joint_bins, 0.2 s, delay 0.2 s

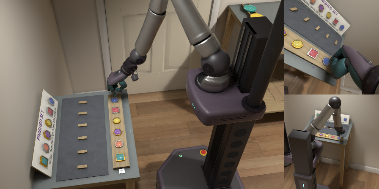R joints 49 44 17 120 -39 -17 2, 459 -177 898, 0 0 -100, 100 -2 0, 0, tips 21 44 80, 16 54 126, 6 44 74, -10 40 67, -23 38 60. Torso joints 765. Base. Camera 486 878 1917, -10 -71 -70, -99 15 -1

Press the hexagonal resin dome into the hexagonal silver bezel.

181 135 177 134 86 155 138 0 128 128 128 128 128 128 128 128 128 128 128 128 128 128 128 128 128 128 128
